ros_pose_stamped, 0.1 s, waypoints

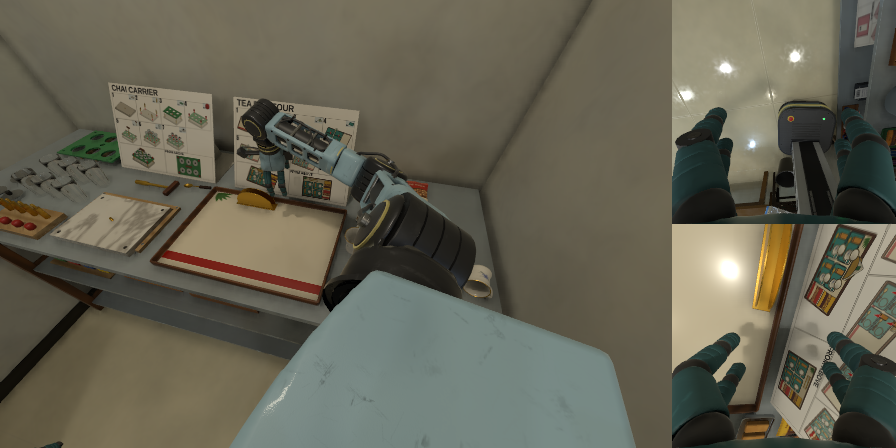R 483 -559 920, 12 -23 -97, 40 -88 25, 88, tips 19 -52 131, 19 52 131, -19 52 131, -19 -52 131. L 453 174 898, 0 0 -100, 0 -100 0, 112, tips 19 66 131, 19 -66 131, -19 -66 131, -19 66 131. Base. Head -67 49. Camera 84 -74 1400, 26 -60 -75, -92 -40 0
right_pose: {position: {x: 0.4826, y: -0.5590, z: 0.9201}, orientation: {x: 0.969, y: 0.210, z: 0.034, w: 0.124}}
right_gripper: {position: 0.0876}
right_thumb: {thumb_x: 0.0186, thumb_y: -0.0522, thumb_z: 0.1307}
right_index: {index_x: 0.0186, index_y: 0.0516, index_z: 0.1309}
right_middle: {middle_x: -0.0186, middle_y: 0.0515, middle_z: 0.1310}
right_ring: {ring_x: -0.0186, ring_y: -0.0518, ring_z: 0.1309}
left_pose: {position: {x: 0.4534, y: 0.1743, z: 0.8980}, orientation: {x: 1.000, y: 0.000, z: -0.001, w: 0.000}}
left_gripper: {position: 0.1117}
left_thumb: {thumb_x: 0.0186, thumb_y: 0.0661, thumb_z: 0.1310}
left_index: {index_x: 0.0186, index_y: -0.0661, index_z: 0.1310}
left_middle: {middle_x: -0.0186, middle_y: -0.0661, middle_z: 0.1310}
left_ring: {ring_x: -0.0186, ring_y: 0.0661, ring_z: 0.1310}
base: {forward: 0.0000, left: 0.0000, turn_left: 0.000}
head: {pan: -1.162, tilt: 0.852}

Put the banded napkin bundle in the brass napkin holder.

right_pose: {position: {x: 0.4006, y: -0.5886, z: 0.9333}, orientation: {x: 0.936, y: 0.329, z: 0.044, w: 0.114}}
right_gripper: {position: 0.0892}
right_thumb: {thumb_x: 0.0186, thumb_y: -0.0527, thumb_z: 0.1306}
right_index: {index_x: 0.0186, index_y: 0.0528, index_z: 0.1308}
right_middle: {middle_x: -0.0186, middle_y: 0.0527, middle_z: 0.1308}
right_ring: {ring_x: -0.0186, ring_y: -0.0530, ring_z: 0.1308}
left_pose: {position: {x: 0.4540, y: 0.1746, z: 0.8978}, orientation: {x: 1.000, y: 0.000, z: -0.001, w: 0.000}}
base: {forward: 0.0001, left: -0.0007, turn_left: 0.002}
head: {pan: -1.151, tilt: 0.852}
